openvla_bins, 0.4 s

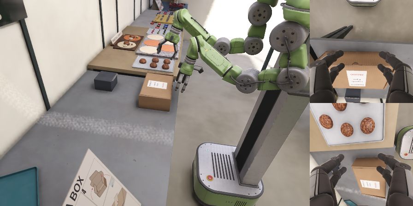R 72 -324 1348, -36 80 48, 90 43 -5, 81, tips 19 -49 147, 18 48 147, -18 48 147, -18 -48 147. L 144 -105 1172, -27 76 59, -14 58 -80, 85, tips 18 50 146, 18 -51 146, -18 -52 146, -18 52 146. Base. Camera 697, 7 -81 -58

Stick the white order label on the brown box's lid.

126 122 127 129 130 125 255 128 115 128 128 142 128 128 142 128 128 114 128 87 143 76 129 151 135 255 128 141 129 128 116 128 128 116 128 128 139 128 128 128 128
